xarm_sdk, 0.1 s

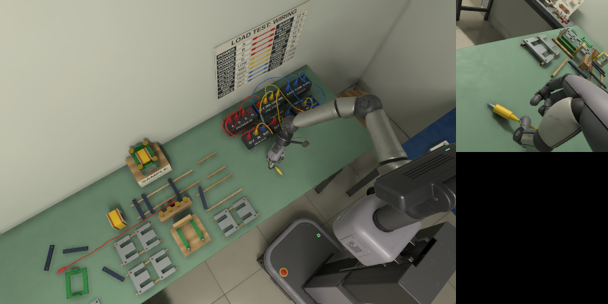R 436 -51 43, -23 2 -97, -1 100 3, 10, tips 14 23 91, 14 56 92, 5 37 62, -8 34 55. Base. Camera 223 450 1329, 29 -28 -92, -68 -73 1
arm.set_servo_cartesian([436.2, -51.1, 43.4, 178.5, -13.6, -179.3])
arm.set_gripper_position(109)
arm.move_thumb(14.0, 23.5, 90.6)
arm.move_index(14.3, 56.1, 91.6)
arm.move_middle(5.0, 36.7, 62.0)
arm.move_ring(-8.3, 33.9, 55.4)
base.move(0.0, 0.0, 0.0)

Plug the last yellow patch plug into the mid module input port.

arm.set_servo_cartesian([436.1, -50.8, 43.2, 178.7, -13.4, -178.5])
arm.set_gripper_position(113)
arm.move_index(14.1, 55.7, 91.5)
arm.move_middle(5.0, 36.6, 61.4)
arm.move_ring(-8.3, 33.8, 54.9)
base.move(-0.1, -0.2, 0.0)
